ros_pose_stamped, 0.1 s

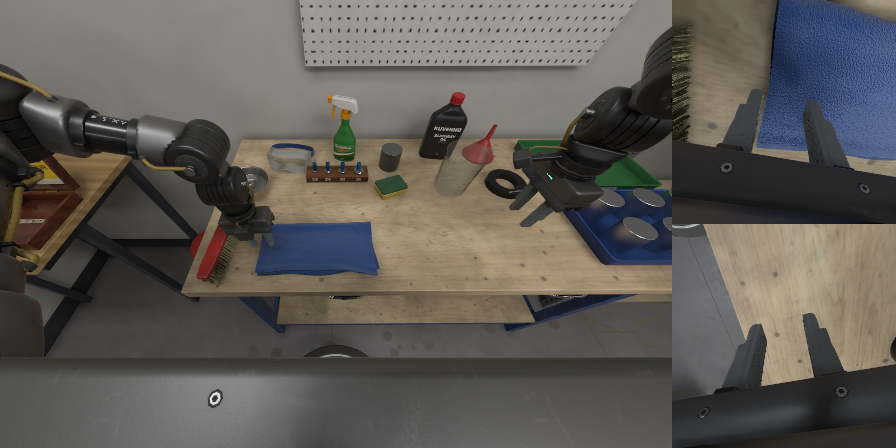R 419 -400 1083, 0 0 -100, 100 5 0, 35. L 434 198 942, 0 -9 -100, 1 -100 9, 38. Base. Head 0 54. Camera 123 0 1460, 58 0 -81, 0 -100 0
right_pose: {position: {x: 0.4192, y: -0.3997, z: 1.0827}, orientation: {x: 0.689, y: 0.724, z: -0.002, w: 0.001}}
right_gripper: {position: 0.0349}
left_pose: {position: {x: 0.4340, y: 0.1982, z: 0.9417}, orientation: {x: 0.999, y: 0.002, z: -0.001, w: 0.045}}
left_gripper: {position: 0.0379}
base: {forward: 0.0000, left: 0.0000, turn_left: 0.000}
head: {pan: -0.001, tilt: 0.951}

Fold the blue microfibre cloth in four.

right_pose: {position: {x: 0.4193, y: -0.3997, z: 1.0827}, orientation: {x: 0.689, y: 0.725, z: -0.002, w: 0.002}}
right_gripper: {position: 0.0355}
left_pose: {position: {x: 0.4345, y: 0.1982, z: 0.9217}, orientation: {x: 0.999, y: -0.002, z: -0.002, w: 0.045}}
head: {pan: 0.002, tilt: 0.951}
